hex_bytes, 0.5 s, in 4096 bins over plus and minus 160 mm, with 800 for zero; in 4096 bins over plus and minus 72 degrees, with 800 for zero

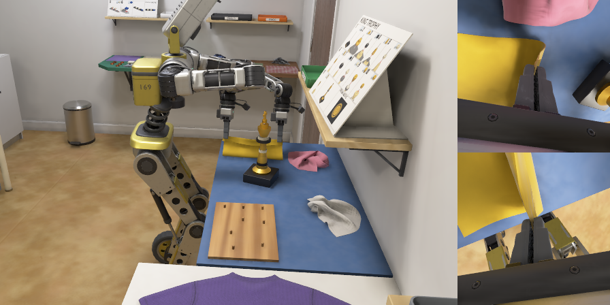R 4 665 1678, -4 96 -27, -12 -27 -96, 3. L 235 666 1650, -3 96 -26, -11 -26 -96, 3. Base. Camera 751, 1 41 91, 100 -2 0

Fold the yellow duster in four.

7F85E38247127FF802F538025DB826707802806F88800800800
